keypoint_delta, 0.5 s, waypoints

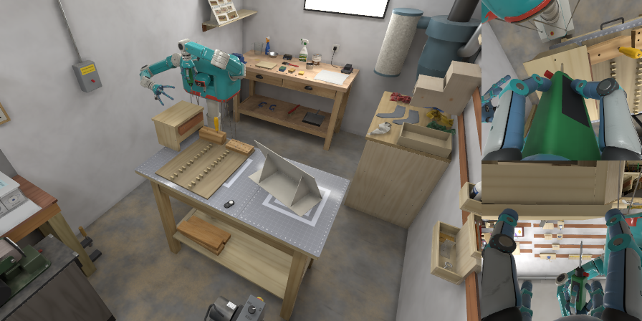R -528 896 1834, 83 29 -48, 54 -67 52, 126, tips 0 -73 123, 73 0 123, 0 73 124, -73 0 123. L -347 744 1796, 2 100 1, 100 -2 -3, 36, tips 0 24 122, 25 0 122, 0 -25 122, -24 0 121. Base. Camera 2123, 0 63 77, 100 0 0

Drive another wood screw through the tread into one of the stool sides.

R501500500t500500500i500500500m500500500r501500500 L479506509486500500515499500t500469480i459500468m502541469r540500470 B500500500
